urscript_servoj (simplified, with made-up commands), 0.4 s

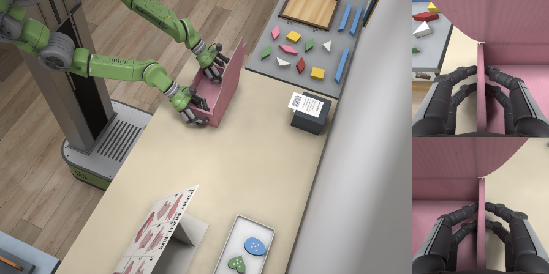R joints -25 -36 63 51 -22 -39 142, 547 -61 35, 77 3 -64, 4 -100 0, 5, tips 19 -7 144, 18 14 144, -18 12 144, -18 -8 142. L joints -8 -42 67 52 -4 -32 113, 550 157 35, 76 -2 -65, -2 -100 0, 5, tips 19 9 145, 18 -11 143, -18 -10 144, -18 10 142. Torso joints 781. Base. Camera 843 -808 1179, -19 50 -85, 92 39 2
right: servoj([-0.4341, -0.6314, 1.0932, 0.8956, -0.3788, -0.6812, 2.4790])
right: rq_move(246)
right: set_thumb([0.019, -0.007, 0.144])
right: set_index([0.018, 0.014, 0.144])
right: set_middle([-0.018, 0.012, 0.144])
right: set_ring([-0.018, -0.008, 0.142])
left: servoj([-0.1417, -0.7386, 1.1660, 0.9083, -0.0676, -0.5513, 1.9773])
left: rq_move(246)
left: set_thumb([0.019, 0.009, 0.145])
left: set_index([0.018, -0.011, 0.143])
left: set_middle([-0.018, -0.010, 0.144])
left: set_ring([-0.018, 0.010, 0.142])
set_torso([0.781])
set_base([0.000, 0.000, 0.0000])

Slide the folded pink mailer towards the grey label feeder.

right: servoj([-0.4322, -0.6517, 1.0926, 0.9136, -0.3923, -0.6707, 2.4894])
right: rq_move(255)
right: set_thumb([0.019, 0.004, 0.139])
right: set_index([0.018, 0.004, 0.141])
right: set_middle([-0.018, 0.001, 0.140])
right: set_ring([-0.017, 0.001, 0.137])
left: servoj([-0.1514, -0.7547, 1.1654, 0.9255, -0.0962, -0.5455, 2.0072])
left: rq_move(255)
left: set_thumb([0.019, -0.003, 0.139])
left: set_index([0.018, -0.001, 0.139])
left: set_middle([-0.018, 0.004, 0.138])
left: set_ring([-0.018, 0.001, 0.138])
set_base([0.042, 0.029, -0.0006])
